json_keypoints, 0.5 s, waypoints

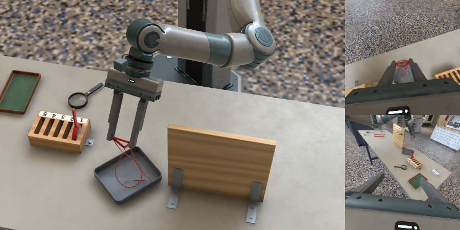R 596 -73 242, 6 86 -51, 100 -6 3, 128. L 712 592 213, 53 28 -80, 47 -88 0, 48. Camera 1167 1336 1322, -41 -50 -76, -77 64 0
{"right": {"points": [588.2, -175.7, 303.9, 522.1, -68.6, 240.3, 669.8, -77.2, 244.6]}, "left": {"points": [648.9, 558.4, 309.0, 728.0, 561.9, 212.7, 696.2, 621.9, 212.6]}}

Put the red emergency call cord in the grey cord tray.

{"right": {"points": [587.7, -175.6, 304.1, 521.7, -68.5, 240.5, 669.4, -77.0, 245.0]}, "left": {"points": [647.5, 521.2, 242.3, 721.3, 524.5, 142.6, 691.7, 580.1, 142.5]}}
